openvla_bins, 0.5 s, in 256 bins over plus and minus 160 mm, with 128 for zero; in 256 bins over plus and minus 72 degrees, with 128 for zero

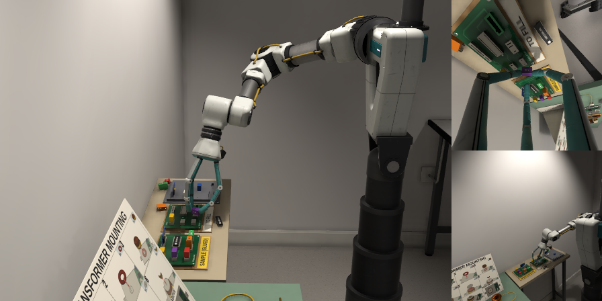R -90 166 1570, -22 97 -4, 48 8 -87, 29, tips 0 -19 199, 16 10 199, -21 13 200. Base. Camera 1537, 0 -95 -33

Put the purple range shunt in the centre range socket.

106 126 134 124 182 160 20 128 128 128 128 128 128 128 128 128 128 128 128
